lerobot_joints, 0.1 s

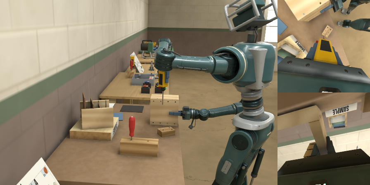R joints 5 6 -51 83 64 17 -55, 455 92 88, 82 58 1, -58 82 1, 18. L joints 97 56 -84 111 -81 99 -38, 418 237 329, -1 -1 -100, -100 9 0, 42. Torso joints 484. Base. Camera -550 1544 680, 64 -72 -25, -75 -67 1
{"right_j1.pos": 5.1, "right_j2.pos": 6.4, "right_j3.pos": -50.6, "right_j4.pos": 82.7, "right_j5.pos": 64.1, "right_j6.pos": 17.0, "right_j7.pos": -54.6, "right_grip.pos": 16, "left_j1.pos": 97.2, "left_j2.pos": 55.8, "left_j3.pos": -84.0, "left_j4.pos": 111.5, "left_j5.pos": -81.1, "left_j6.pos": 99.2, "left_j7.pos": -38.2, "left_grip.pos": 38, "t1.pos": 483.8, "forward.pos": 0.0, "left.pos": 0.0, "turn_left.pos": 0.0}

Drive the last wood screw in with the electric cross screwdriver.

{"right_j1.pos": 5.9, "right_j2.pos": 6.9, "right_j3.pos": -51.9, "right_j4.pos": 82.4, "right_j5.pos": 63.5, "right_j6.pos": 18.6, "right_j7.pos": -53.5, "right_grip.pos": 0, "left_j1.pos": 92.8, "left_j2.pos": 59.7, "left_j3.pos": -86.4, "left_j4.pos": 115.8, "left_j5.pos": -85.4, "left_j6.pos": 94.6, "left_j7.pos": -38.6, "left_grip.pos": 29, "t1.pos": 484.5, "forward.pos": -0.1, "left.pos": 0.1, "turn_left.pos": 0.0}
